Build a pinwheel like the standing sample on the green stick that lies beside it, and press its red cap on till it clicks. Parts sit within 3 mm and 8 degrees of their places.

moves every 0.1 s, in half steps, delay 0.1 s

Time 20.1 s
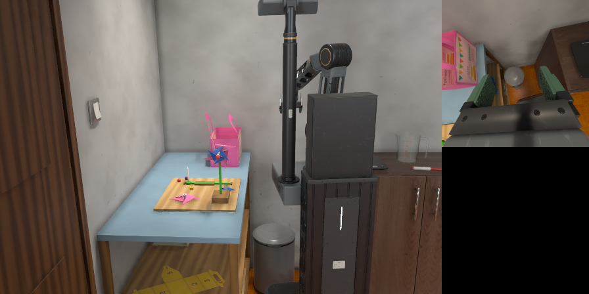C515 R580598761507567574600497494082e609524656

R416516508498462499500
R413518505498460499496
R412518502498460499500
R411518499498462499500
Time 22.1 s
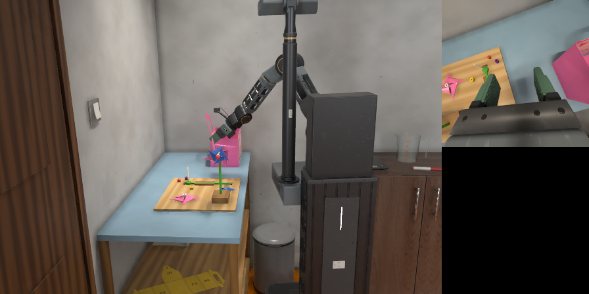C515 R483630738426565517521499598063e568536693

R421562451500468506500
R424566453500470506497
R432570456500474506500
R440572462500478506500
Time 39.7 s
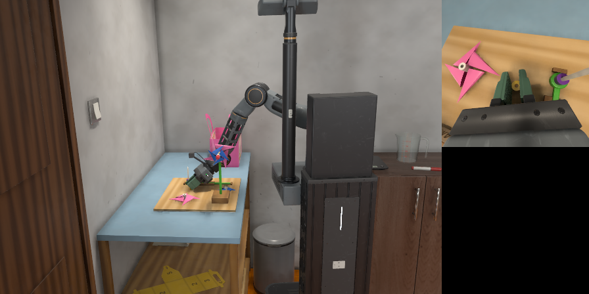C515 R459669692424562479473500596017e538564688

R531478487500486500500
R549486482500478500500
R548502479500476500500
R538516481500480500500
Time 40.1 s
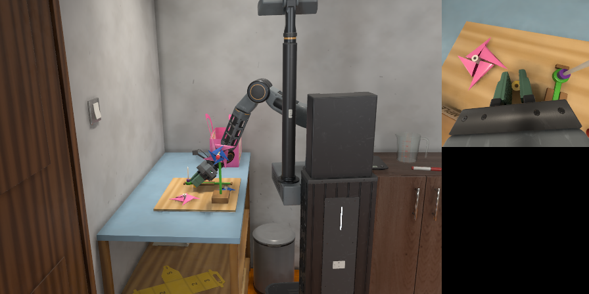C515 R467665689427561471463500593017e541559689

R524522490500488500500
R510518496500496500515
R503510499
hold
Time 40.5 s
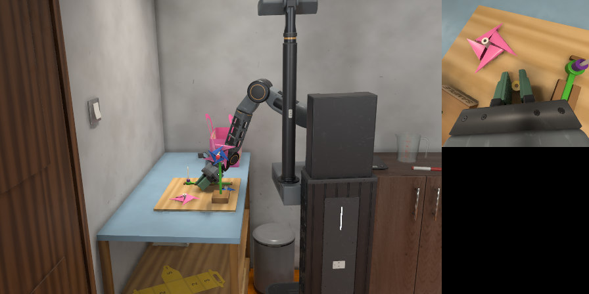C515 R471669686429561465456500590017e540561690

hold
hold
hold
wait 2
R499490497500498500500
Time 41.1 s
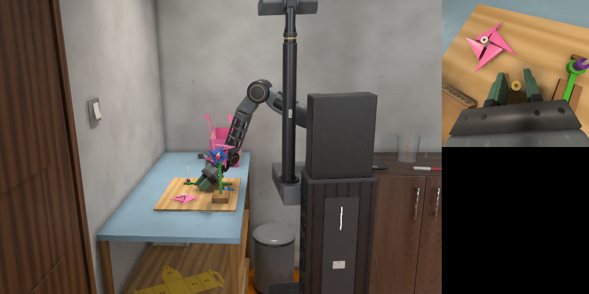C515 R471669687429561465456500590032e540561690

R495478491500498500503
R481466473500494500500
R468464452500490500504
R457468438499488502500
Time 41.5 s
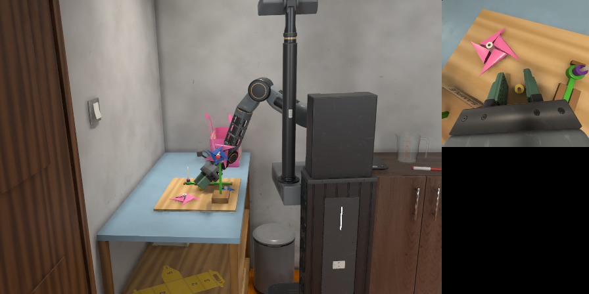C515 R468663682430561463453500588035e541558686

R452478430499486502500
R452486430500486500500
R455492436500486500500
R467494454499490502500
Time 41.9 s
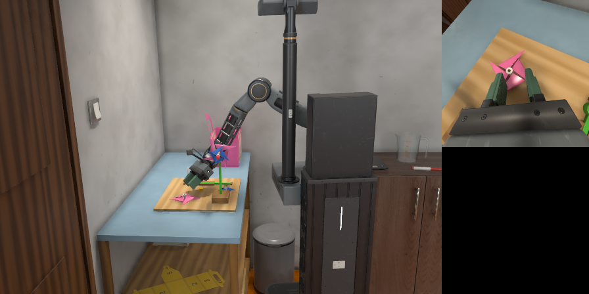C515 R457659668434561456444500583036e538560679

R479496472499494502503
R492498488
hold
R500500500
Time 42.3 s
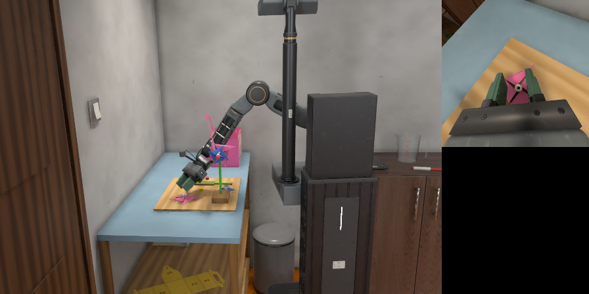C515 R454659662436561453441500581036e537561677

hold
hold
hold
R503508503500500500488
R503516503
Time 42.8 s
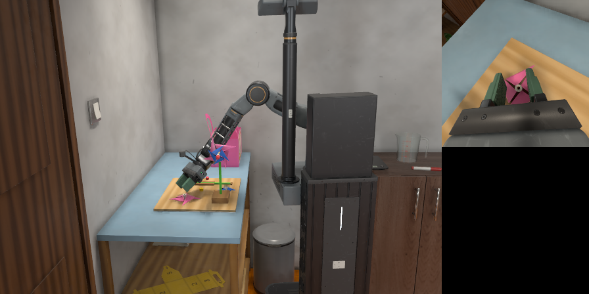C515 R454660662436561453441500581039e537561677

R504524502
R502526501
R500524500
R500518500
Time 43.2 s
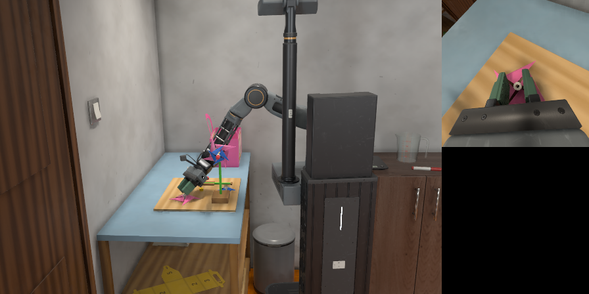C515 R454665663436561453441500581027e535565678

hold
hold
hold
R500500500500500500473
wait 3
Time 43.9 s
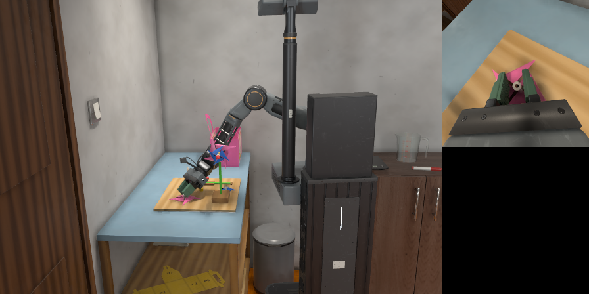C515 R454666663436561453441500581027e534566678

hold
hold
hold
hold
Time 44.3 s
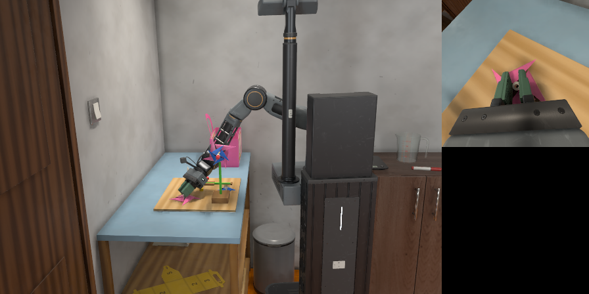C515 R454666663436561453441500581015e534566678

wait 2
R501486503
R501468507501500498500
R500444522502504496500
R497430538504508495500
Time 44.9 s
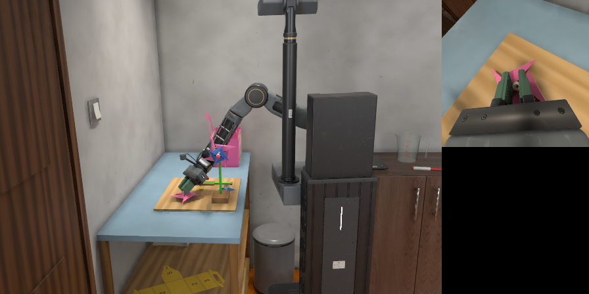C515 R454659665436562454442500581015e537561678

R497428558506514492500
R498432573507518490500
R495442585507520490500
R493452593507520488500
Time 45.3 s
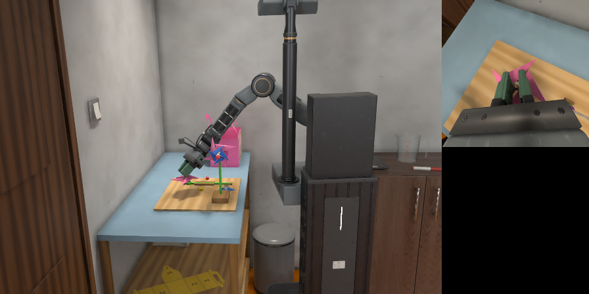C515 R453645680436568465452500588015e545552682

R496466598508522486500
R496476598506524485500
R496492596506524485500
R495510589505520487500
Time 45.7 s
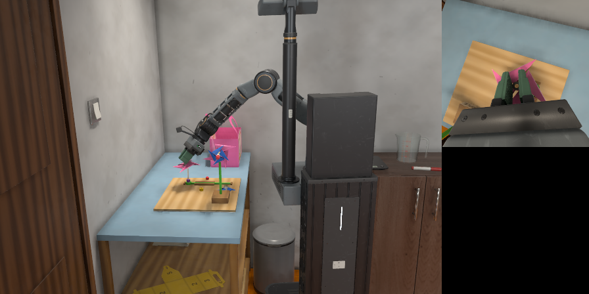C515 R453640701440577479467500594015e547551687

R497522559503514493500
R499526528502508496500
R501516507
hold
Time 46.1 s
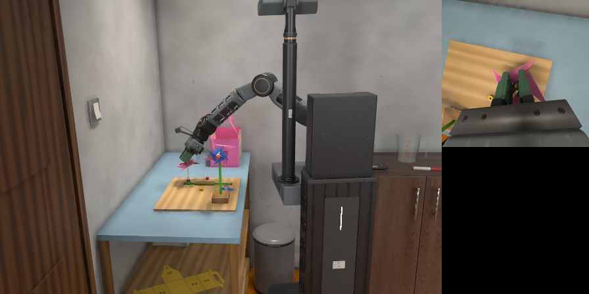C515 R452644709441579484474500597015e545554691

hold
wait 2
R500504500
R500510500
R496512498
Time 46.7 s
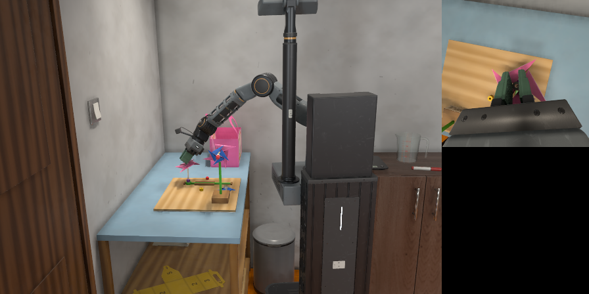C515 R452645709441579484474500596015e545555691

R494508498
R496508498499500502500
R502508501497500507500
R506506502496500514500
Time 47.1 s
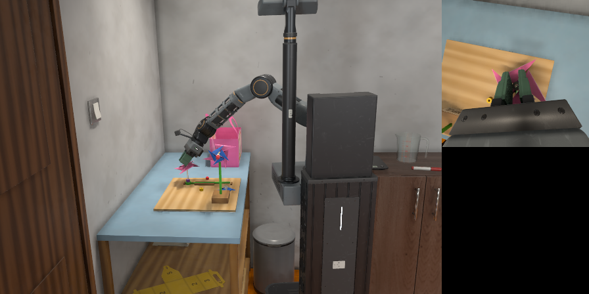C515 R452647709440579484474500596015e544556691

R507502503495500517500
R510500502494500519500
R510500502493498521500
R508500501493498521500
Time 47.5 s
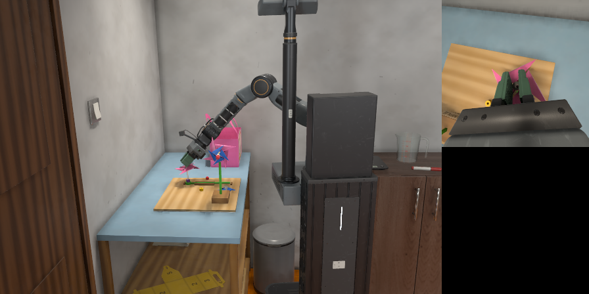C515 R453648709430569481474500596015e545555693

R506500502495500517500
R503500503498500510500
R502500501
hold
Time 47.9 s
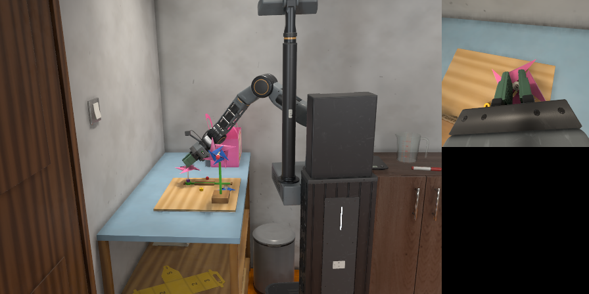C515 R454647710423560479473500596015e546556694

hold
hold
R500510500
R500522500
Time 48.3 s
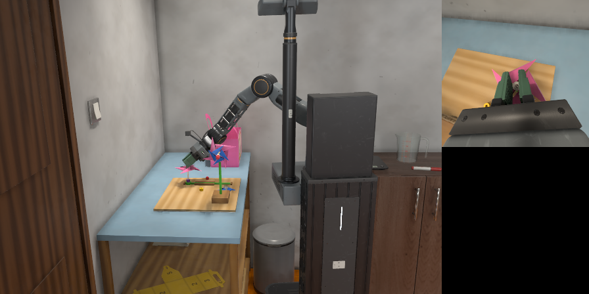C515 R454648710423561479473500596015e545556694

R500534500
R500540500
R502538501
R500530500
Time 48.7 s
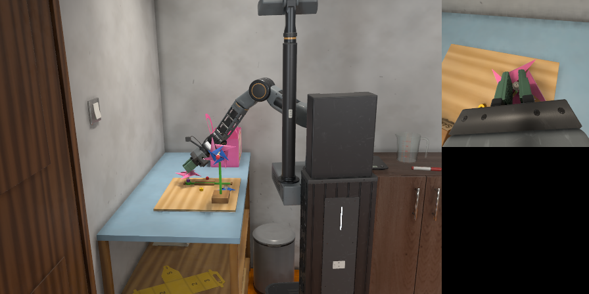C515 R454656710423561478473500596015e542561696

R500522500
R500516500500500500515
R502508501
hold
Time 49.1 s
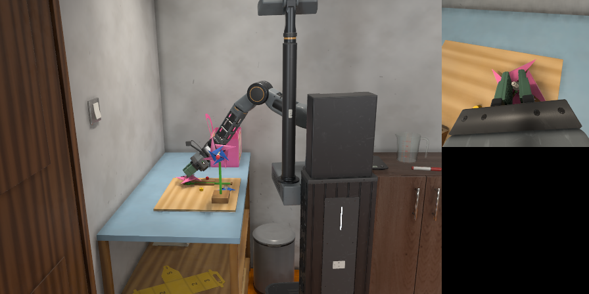C515 R454660710423560479473500596015e541564696

hold
R500500500
hold
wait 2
R512490503
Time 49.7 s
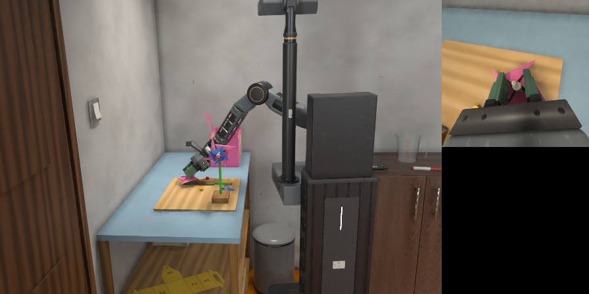C515 R454660710423560479473500596030e541564697

R527478507
R550460506
R565456495501496498504
R555478456501488498500
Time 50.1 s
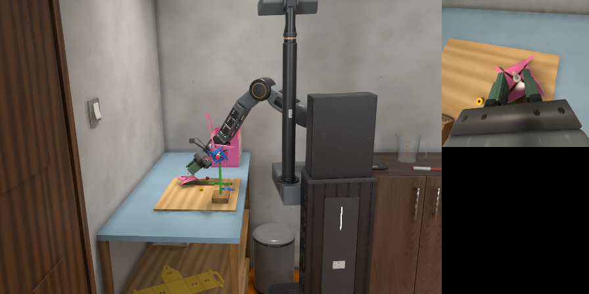C515 R462654710423560479473500596030e548555696

R538508416502480496507
R523528399502478496500
R517536407501480498500
R514536436499486497500
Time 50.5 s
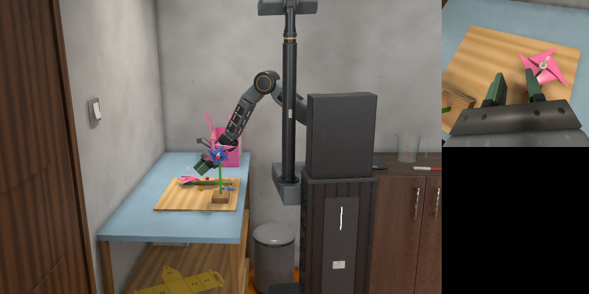C515 R470656693428562469461499592037e546553690

R508530464
R504518486500498500500
R502506496500498500500
hold
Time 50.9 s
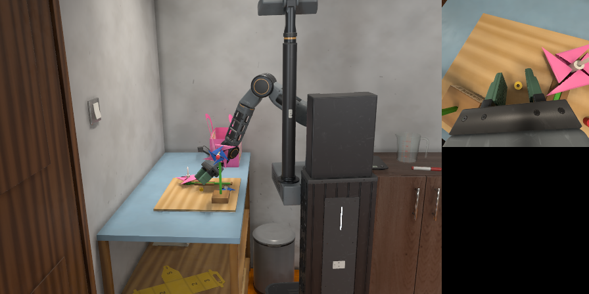C515 R471661686430563466456500590037e544555689

hold
R498508499500500500492
R496518498
R498526499
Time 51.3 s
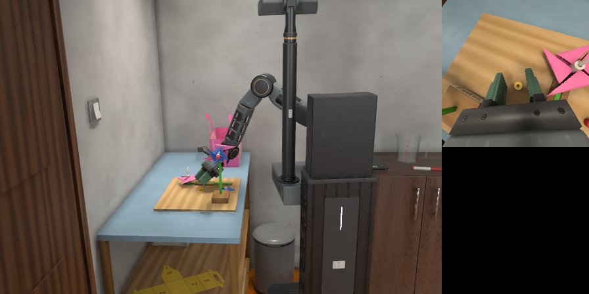C515 R471662686430563466456500590037e543556689

R500530500
R500526500
R500520500
hold
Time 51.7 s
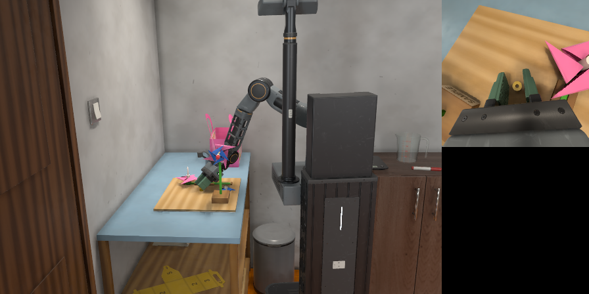C515 R471668686430563466456500590029e540560690

R500502500
hold
R500500500500500500471
hold
hold
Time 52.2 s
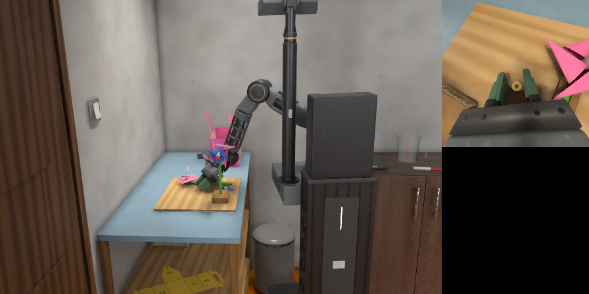C515 R471669686430563466456500590029e540561690

hold
hold
hold
hold
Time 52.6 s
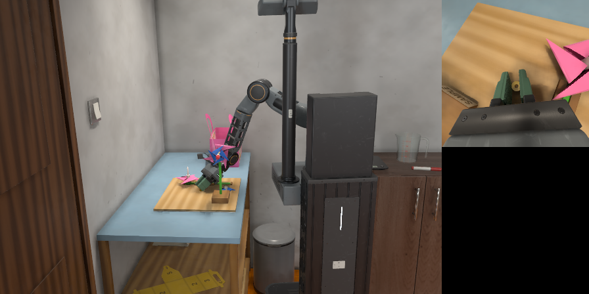C515 R471669686430563466456500590017e540561690

hold
R499484502
R495466507501502498500
R484442522503506493500
R472426536505508489500
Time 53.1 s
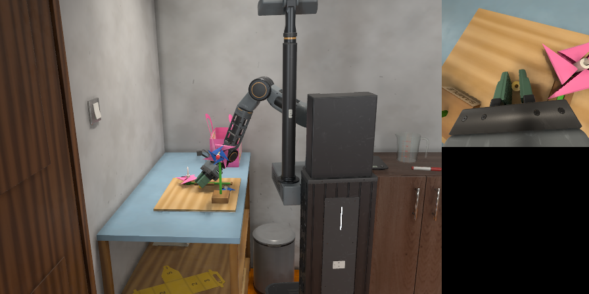C515 R469662688431565468458500591017e543556689

R459426552506512485500
R452434562508516482500
R447446569509518480500
R447460569509516480500
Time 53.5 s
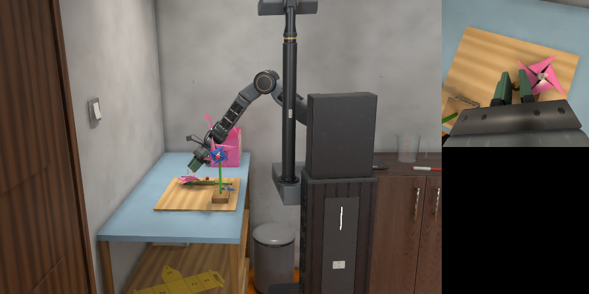C515 R459648701438575478467501594017e547551689

R460486555507514483500
R475508533505510489500
R490510513
hold
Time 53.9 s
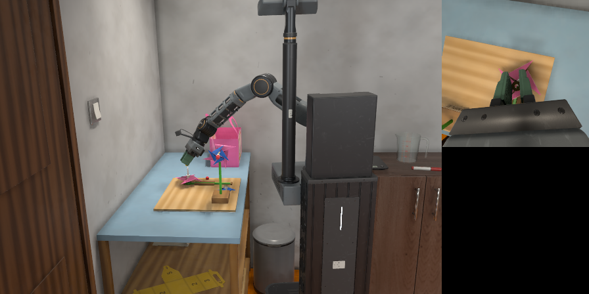C515 R453647709444581485474500596017e544556691

hold
R501502498
hold
R500504500
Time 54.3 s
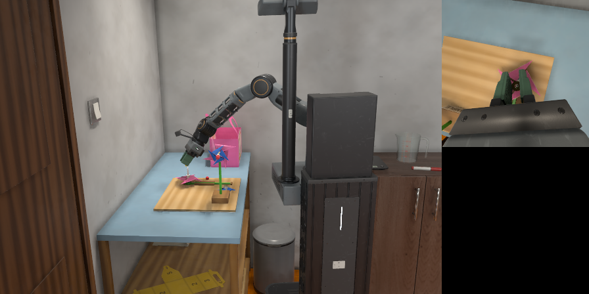C515 R453647709444581485474500596017e544556691

R500508500
R498512499
R496512498
R494508498
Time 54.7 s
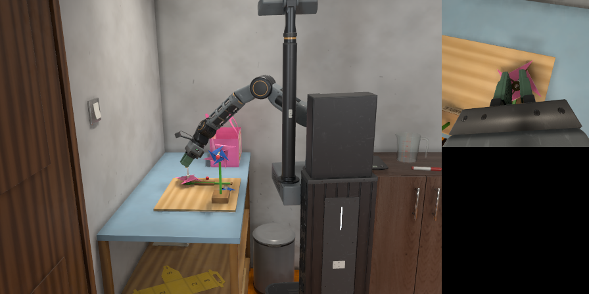C515 R453650709444581484474500596017e543557691

R498506499498500506500
R503506499496500516500
R507504503493500521500
R509502504493500523500
